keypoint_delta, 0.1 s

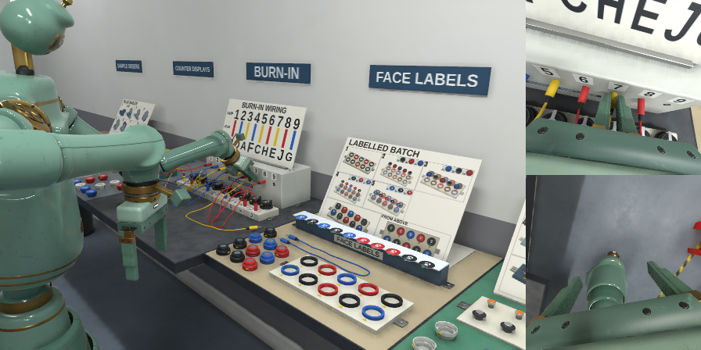R -220 371 732, -1 100 0, -20 0 -98, 110. L -41 435 1486, 53 71 47, 66 0 -75, 11. Base. Camera 528, 0 28 96, 100 1 0

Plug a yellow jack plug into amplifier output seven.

R500500500 L499500499507499492494499507 B500500500
